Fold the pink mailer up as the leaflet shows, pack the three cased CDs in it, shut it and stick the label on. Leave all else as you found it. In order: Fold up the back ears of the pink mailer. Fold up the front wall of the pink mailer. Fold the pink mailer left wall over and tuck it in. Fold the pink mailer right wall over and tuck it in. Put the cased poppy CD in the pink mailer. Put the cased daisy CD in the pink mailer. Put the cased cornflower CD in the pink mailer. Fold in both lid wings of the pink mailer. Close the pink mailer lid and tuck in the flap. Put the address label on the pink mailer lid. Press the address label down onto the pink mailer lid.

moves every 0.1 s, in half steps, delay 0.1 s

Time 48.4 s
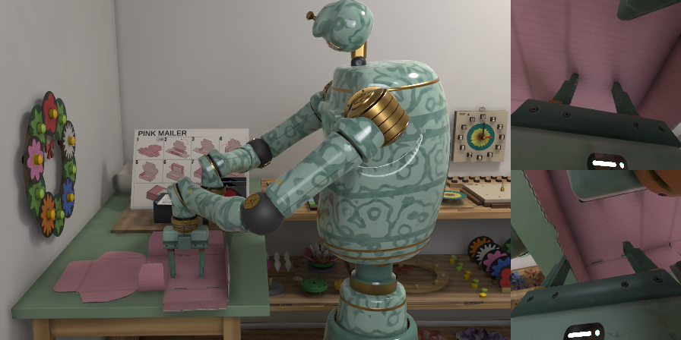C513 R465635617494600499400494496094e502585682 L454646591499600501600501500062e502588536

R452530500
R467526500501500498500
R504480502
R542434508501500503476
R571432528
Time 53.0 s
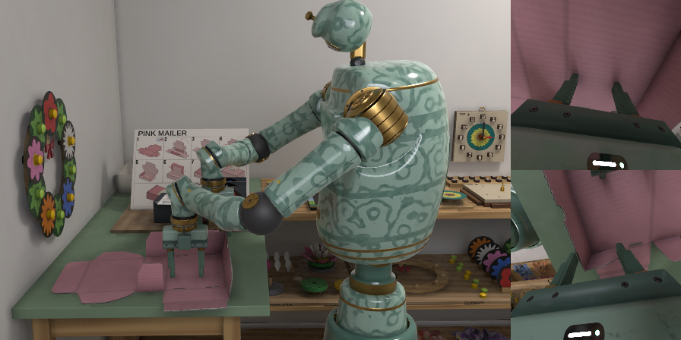C513 R469628622501600499400500494071e501581687 L453645589500600500600500504062e502588535

R409484522503500495500e478480470 L548492544
R397494523501500494500 L537506572
R395496522500500496500 L518514570
R397496523501500498500 L508516541
R416512516502500496500 L503518512
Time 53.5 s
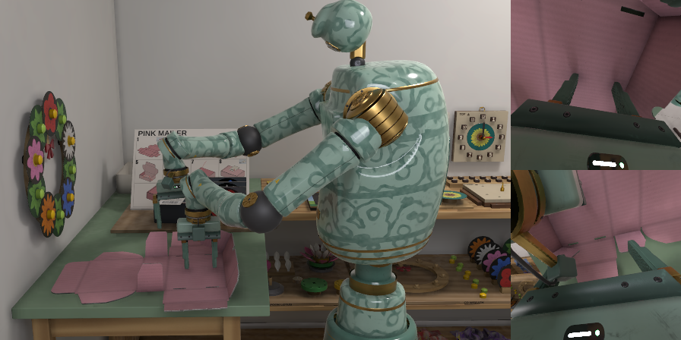C513 R444624628507600499400507494110e494574678 L461645603501600500600499506062e502589542

R446538508502500492500 L502520501
R468556503501500487500 L501522498
R480544504 L501524498498500499500
R490520502
R495508502
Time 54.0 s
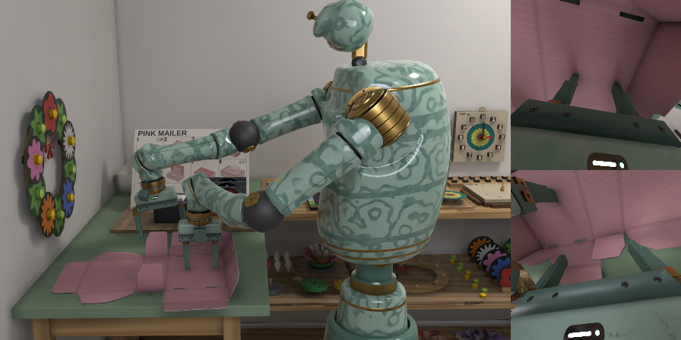C513 R434632629515599500401515494110e491568658 L462646604499600500600501506061e503589544

hold
hold
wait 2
R496502500
R493502501
R493502501
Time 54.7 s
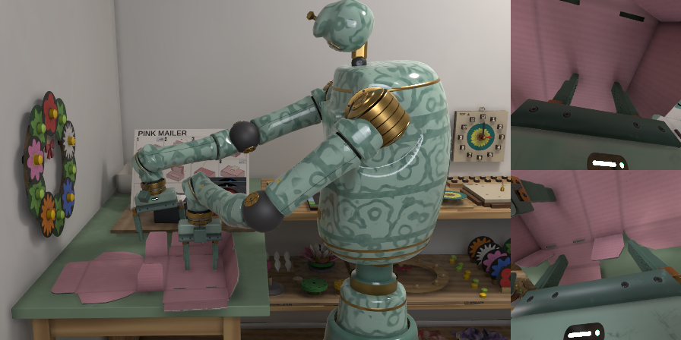C513 R434633630514599500401514494110e491568658 L462646604499600500600501506061e502589544

hold
hold
R495518497501496498500 L501520498
R494534495501494498500 L501518498
R501528494
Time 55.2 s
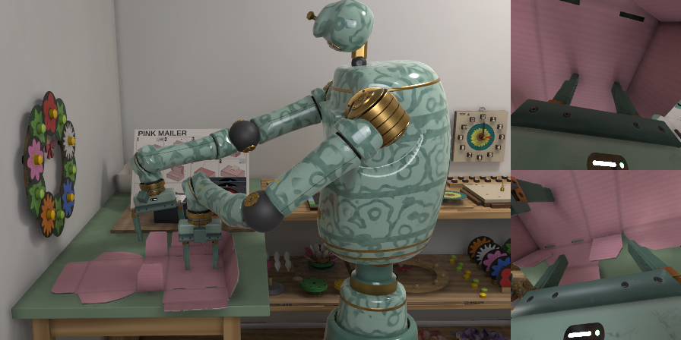C513 R433634630514599500401514493110e491567655 L462646604499600500600501506061e502589544

R512508499
R518488504
R522474506
R527470504
R533474504
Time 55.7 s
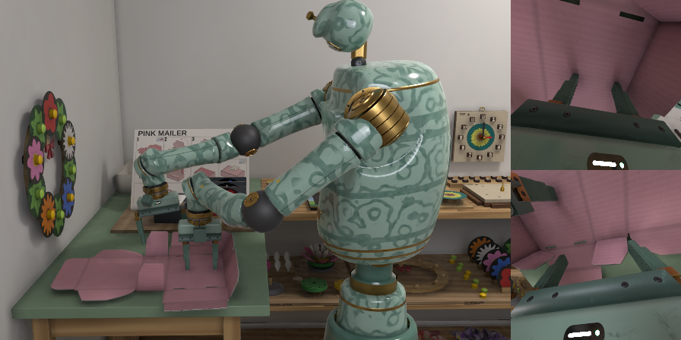C513 R436634629514599501401514491110e492571661 L461646604499600500600501506061e502589544

R538480504499500497500
R542488504 L501518498
R544492505
R548498506
R548504505
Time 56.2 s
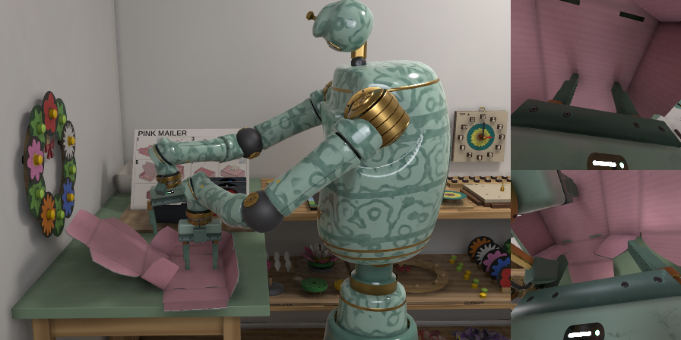C513 R444628630512599501401512491110e495576674 L461646604499600500600501506061e502589544

R547510504e519520526
R542520504499500502500
R534526502498500508500
R521528503498500504500
R508528502499500497497
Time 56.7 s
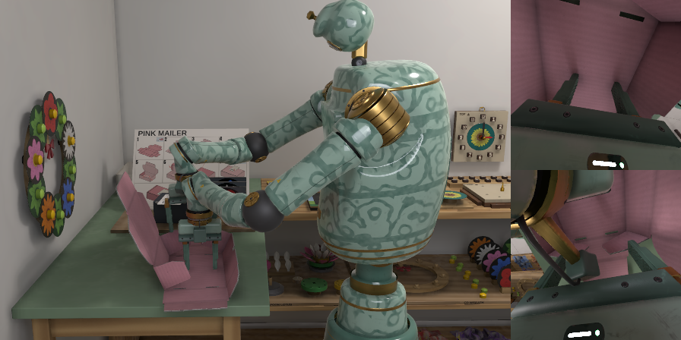C513 R455628631505600500401505491110e500581684 L461646604499600500600501506061e503589544

R500528500
R497530501500500496486
R496534500499500497500
R496534500498500499488
R496538500499500502500
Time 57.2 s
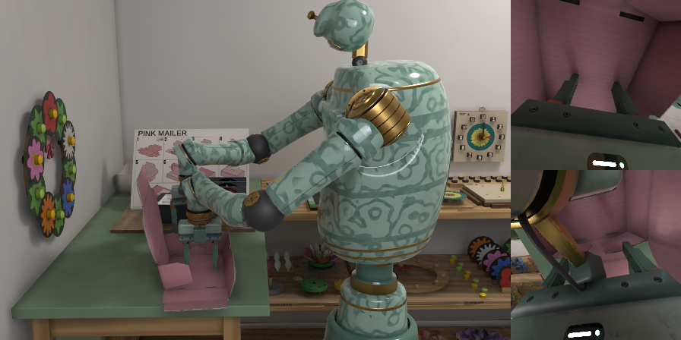C513 R455629631503600500400503491092e501582684 L462646604499600500600501506061e503589544

R496536500500500504483
R497538501
R498528499499500497481
hold
hold
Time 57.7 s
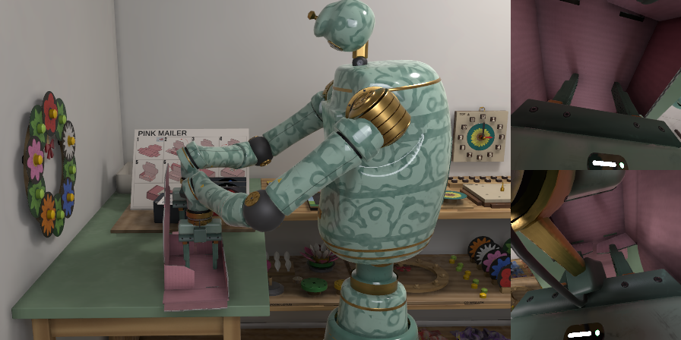C513 R454632631499600499400499492048e502584684 L462646604499600500600501506061e503589544

hold
L500470485501498498500
L500426467501492498509
L506408448500472500500
L521426435499450497500
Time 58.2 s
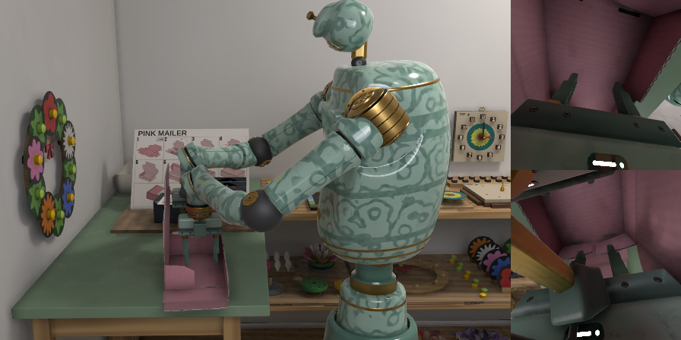C513 R454632631499600499400499492040e502584685 L462639601500600501600500508070e501587539

L528444429499440497500
R500522500 L530456430499438497500
R500522500500498496500 L533474434499438497500
L535492434499438497500
L534500436499438497500
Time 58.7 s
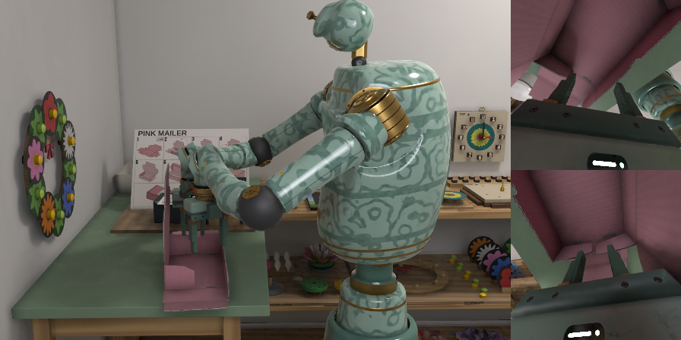C513 R454632631498600499400498492040e502584685 L470625583499600501583500556070e501580519

L536500437498438499500e531490437
L535502439498438499500e535492439
L535502439499438497500e536488440
L535502439499440497500
L535502439499440497500
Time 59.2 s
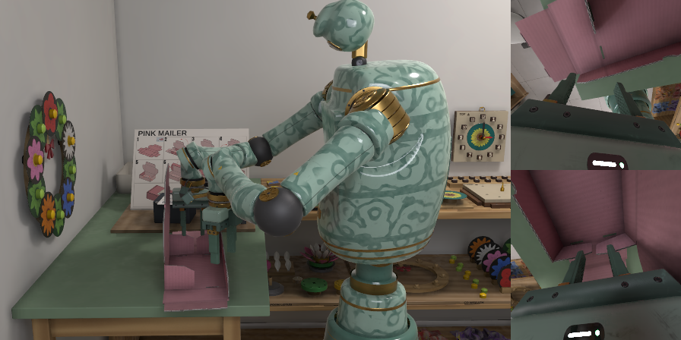C513 R454632631498600499400498491040e502584685 L479625567500600500540500592070e510577502

L534508441498440499500
L529520447498446499500
L515556467501466498500
L500588487
L475568493
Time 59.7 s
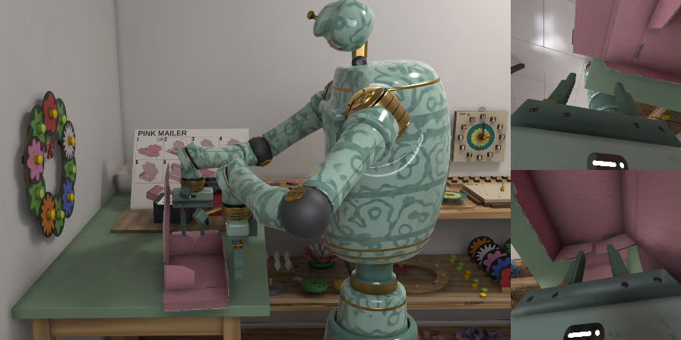C513 R454632631498600500400498491040e502584685 L487630553500600500493500600070e521575489

L454526494
L443504500
L443502509
R500522500 L447500520
L453500531
